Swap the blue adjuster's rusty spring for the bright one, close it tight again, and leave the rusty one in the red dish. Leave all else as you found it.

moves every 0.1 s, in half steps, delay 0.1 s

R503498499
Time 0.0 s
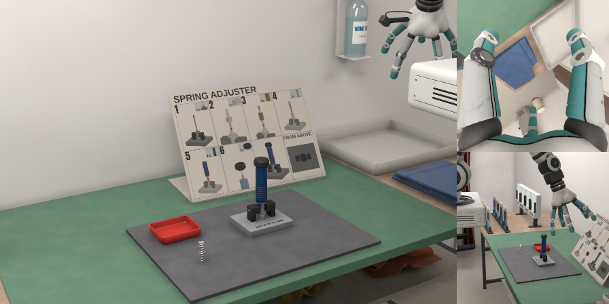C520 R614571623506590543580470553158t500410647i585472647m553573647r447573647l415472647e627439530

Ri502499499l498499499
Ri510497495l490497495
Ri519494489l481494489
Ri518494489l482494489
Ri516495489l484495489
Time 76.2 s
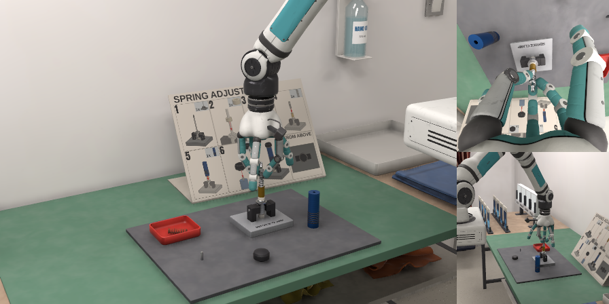C520 R513627579500600500415500553011t500486647i590471645m508510647r492511648l411471645e573489543

R503496499t500492499i512496493m504507499r496506499l489496494
R503480499t500490500i514495491m506509500r494508500l484495491
R503464499t500490500i513496492m506509500r494509500l487496492
R503456499t500492500i512496491m505508500r495508500l488496491
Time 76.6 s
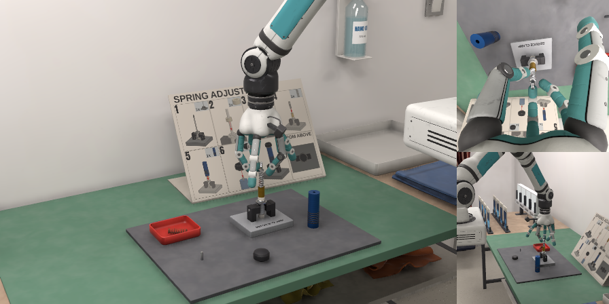C520 R513624579500600500415500553027t500477646i600467639m513517646r487517646l399467638e573488543

R503454499i510497492l491497493
R507456499502500501500l493498494
R512460497
R522470495501500503500
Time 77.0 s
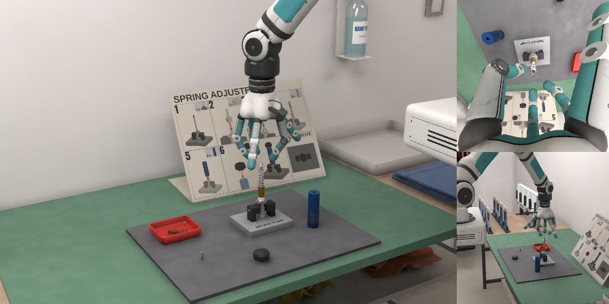C520 R514615579500600501415499553041t500471646i611464631m517523646r483523646l389464631e577483541

R535482496501500503500
R551496494503498503500i501500499
R566510490505498504500l499500499
R581528486504500506500
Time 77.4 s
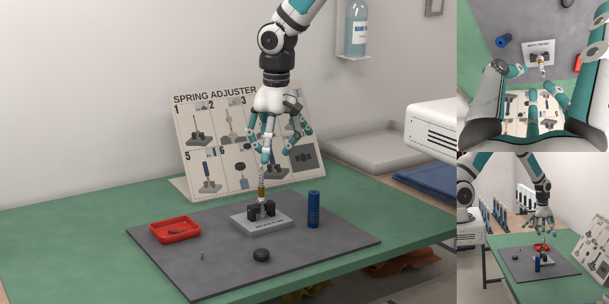C520 R522613578497600502415496552042t500471646i612464630m517523646r483523646l388464630e583477539

R587540487506500507500
R584548489506498507500
R571548488505498504500
R550542492503500503500
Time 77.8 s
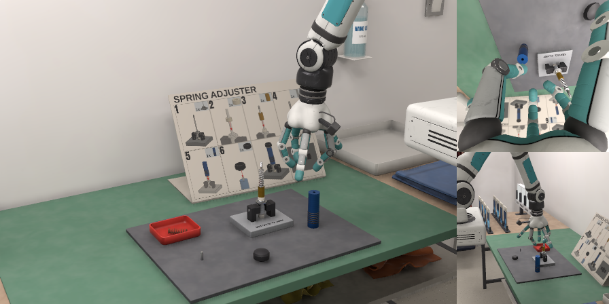C520 R540622575492600506414490551042t500471646i613464629m517523646r483523646l387464629e588473539

R528530495
R514516498
hold
hold
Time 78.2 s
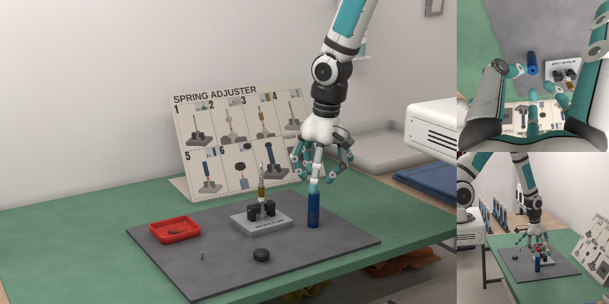C520 R545628574491599507415489551042t500471646i613464629m517523646r483523646l387464629e588475542

hold
R498514504497500497500t500503500m499498500r501498500
R492532507494500493500t500503499i499500501r501498499l501500501
R492542507492500490500t500501500i500499500m500500501r500499500l500499500
R497544503492500488500t500501500m501500500
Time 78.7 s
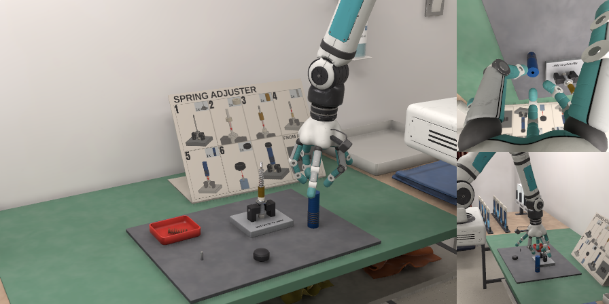C520 R544632575494600505414492551039t500473646i613464629m516522646r484522646l387464629e585478544

R500540500495500491500t500504499i498501501m498497499r502497499l502501502
R503530499t500500501i500501500m499499500r500500501l500501500
R503516499t500501500i500501500m499498500r501499500l500500501
Rt500498501i502499499m500501501r500501501
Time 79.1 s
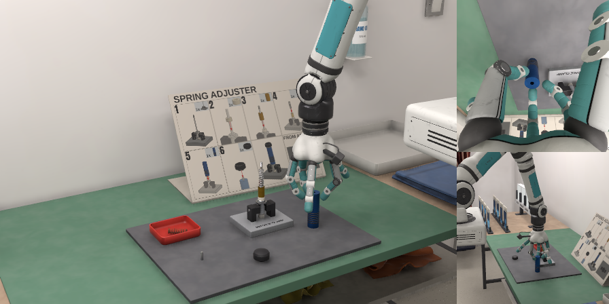C520 R544641576500600500414500551035t500475646i611464630m515521646r485521646l388464630e579486549

R503498499
hold
Rt500502500m499499500r501498500l499500499
Rt500505500m497496500r503495500
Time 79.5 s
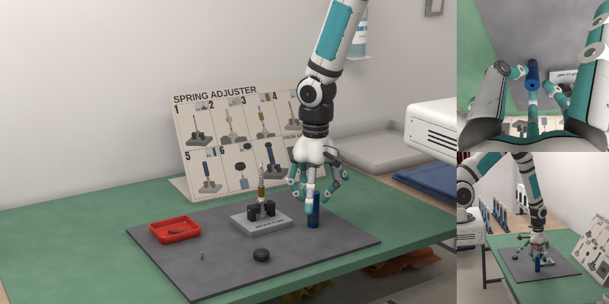C520 R544642575500600501414500551037t500474647i612463630m515522647r484522647l388464630e579487549

Rt500506500m495493500
Rt500505500m497495500r503495500
Rt500505500m497495500r503495500
Rt500501499m499499499r501499499
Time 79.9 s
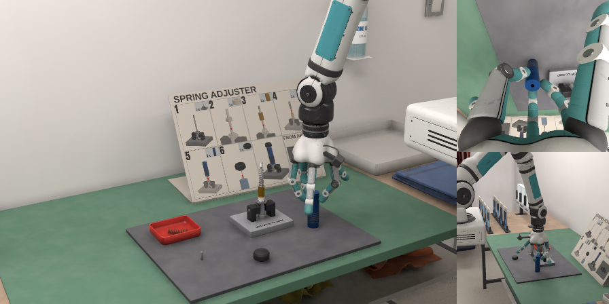C520 R544642575500600501414500551026t500479647i611464631m512517647r487517647l389464631e579487549

Rt500504497i501500499m497496497r503497497l500500499
Rt500509495i498501502m495493496r505494496l502501502
R503494499t500511494i494502505m494492495r506493495l505502505
R503476499t500508496i493502506m495494497r504494497l506502505
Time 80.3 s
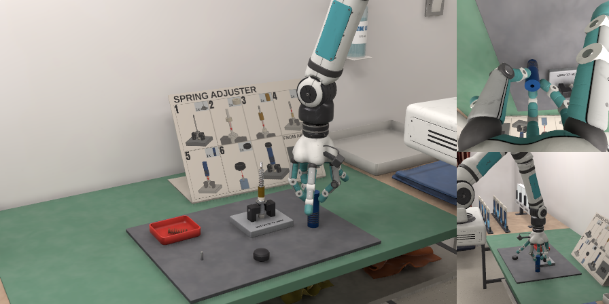C520 R544642575500600501414500551023t500480646i610464631m511515646r488516646l391465633e579487549

R501454498t500506497i493502506m496495497r503495497l507502505
R496428500i494502505
R488410501r504495497l505502504
R478402501t500508496m495494496r505494496l506502504
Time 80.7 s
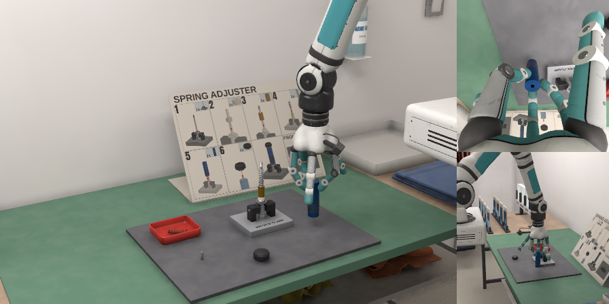C520 R543632576500600501414499551022t500481646i603467638m511515646r488516646l398467638e583480545

R466402502t500509496m494493496r505493496
R452408505l502500501
R440416506l502500501
R431430506498500499500t500509495
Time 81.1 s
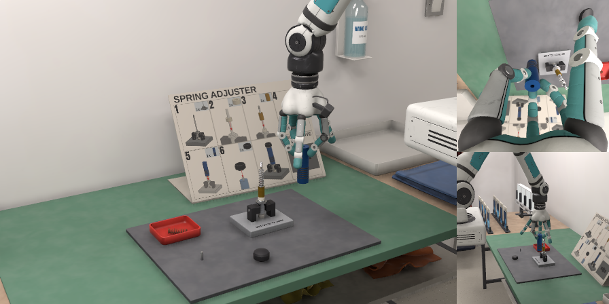C520 R535611576500600501414499551022t500481646i599468640m511515646r488516646l404469642e590471538

R427444507m494493495l502501501
R431464506
R441480504
R461496504r506493496l502501501
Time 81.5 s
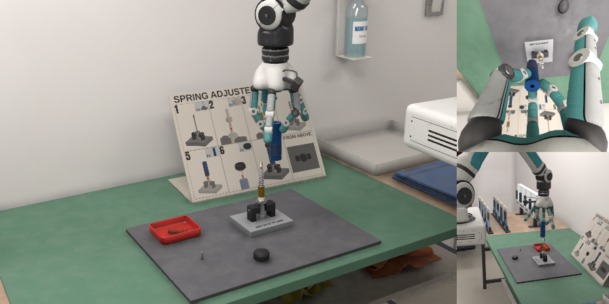C520 R519599578501600500414501551022t500481646i599468641m510515646r488516646l405469643e587473536

R479504502
R494504499
Rl502501501
R503498499
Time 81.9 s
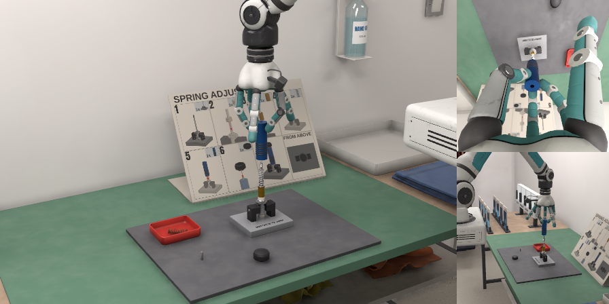C520 R513599578501600500414501551022t500481646i599468641m511515646r488516646l407470644e583475537

hold
R503502499l502500501
R503516497501500503500
R503534497
R503550497
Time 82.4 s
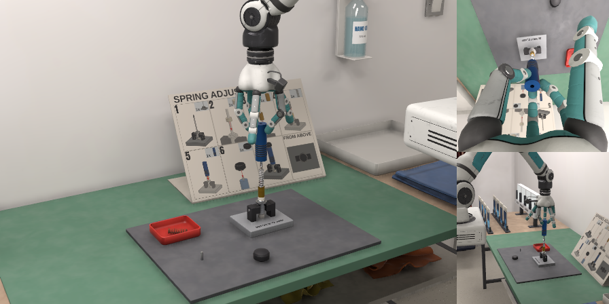C520 R513601578500600500414500551022t500481646i599468641m511515646r488516646l409470645e583476537

R503556499502500501500
R503548499
R503536499
R504518500t500507497m495495497r505495497
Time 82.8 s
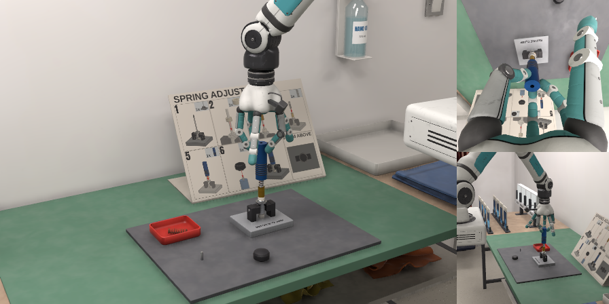C520 R513613578499600501414499551022t500481646i599468641m511515646r488516646l410470645e578481540

Rt500506497m496496497r504496497
R503496499
hold
hold
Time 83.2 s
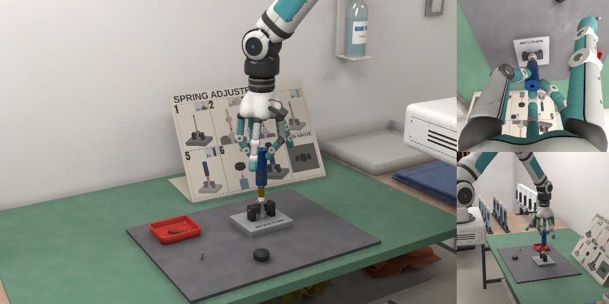C520 R513616578499600501414499551022t500481646i599468641m511515646r488516646l410470645e577482540

R503498499
R503500499
R503504499
R503508499
R503508499
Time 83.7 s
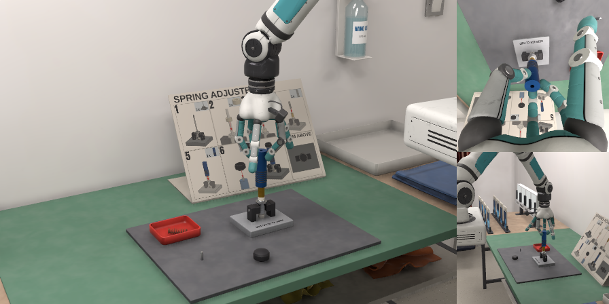C520 R513617578499600501414499551022t500481646i599468641m511515646r488516646l410470645e577483540

R503506499
R503508497
R503508497t500508497m495494497r505494497
R503508499t500509496m494494496r506493496
